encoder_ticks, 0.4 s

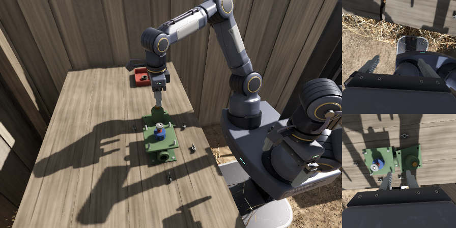R joints -5 25 18 82 -26 82 32, 480 -154 180, 0 0 -100, -9 -100 0, 40. L joints -32 -23 -6 127 -21 85 30, 220 220 173, 0 0 -100, 0 -100 0, 110. Torso joints 403. Base. Camera 607 440 641, -22 -72 -66, -96 29 0
1996,2334,2252,2985,1748,2984,2413,40,1686,1789,1975,3494,1815,3017,2385,110,403,0,0,2048

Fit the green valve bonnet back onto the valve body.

2080,2303,2248,3043,1767,2922,2281,74,1686,1789,1975,3494,1815,3017,2384,110,403,0,0,2048
